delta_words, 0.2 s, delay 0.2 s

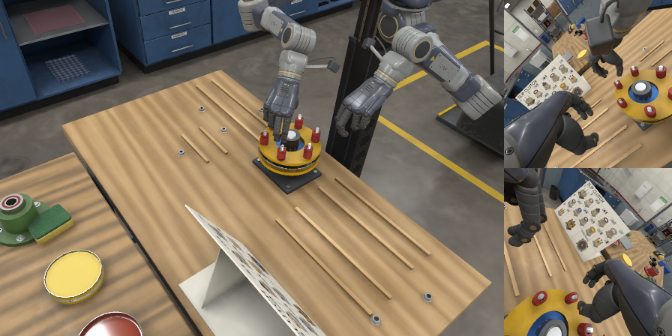R 111 693 853, 0 100 -1, -33 -1 -94, 34, tips 15 23 124, 23 71 125, 7 71 125, -10 41 66, -22 39 59. L 276 648 825, 0 100 0, 85 0 52, 33, tips 15 -23 124, 24 -71 125, 7 -71 125, -10 -40 66, -21 -39 59. Base. Camera 896, 3 70 72, 100 -4 0

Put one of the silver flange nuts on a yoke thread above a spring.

R left 2 away 11 ccw 1 close 3t501504499i500498499m500499499r500500499l500500499 L left 3 up 3 away 3 close 2t501497500i499501500m500501500r500500500l500500500 B500500500
